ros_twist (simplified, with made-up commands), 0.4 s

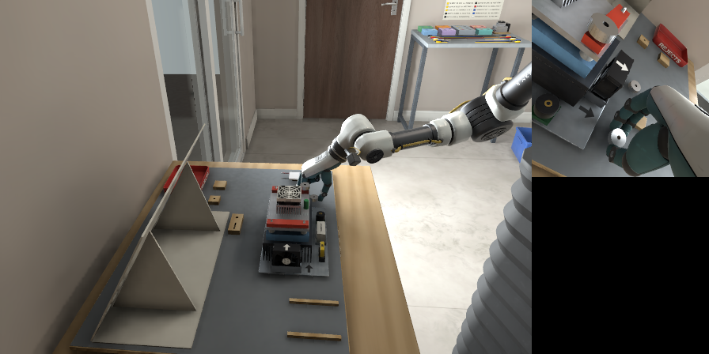R 413 -463 852, 0 0 -100, 96 -28 0, 16, tips 15 31 124, 24 62 125, 6 62 125, -10 43 56, -22 42 51. Base. Camera 703 396 1466, -15 -84 -52, -98 19 -2

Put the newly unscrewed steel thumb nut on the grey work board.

twist: {linear: {x: -0.001, y: 0.001, z: -0.020}, angular: {x: 0.00, y: 0.00, z: 0.00}}
gripper: {position: 0.001}
thumb: {thumb_x: 0.000, thumb_y: 0.000, thumb_z: 0.000}
index: {index_x: 0.000, index_y: 0.000, index_z: 0.000}
middle: {middle_x: 0.000, middle_y: 0.000, middle_z: 0.000}
ring: {ring_x: 0.000, ring_y: 0.000, ring_z: 0.000}
little: {little_x: 0.000, little_y: 0.000, little_z: 0.000}
cmd_vel: {linear: {x: 0.000, y: 0.000}, angular: {z: 0.000}}
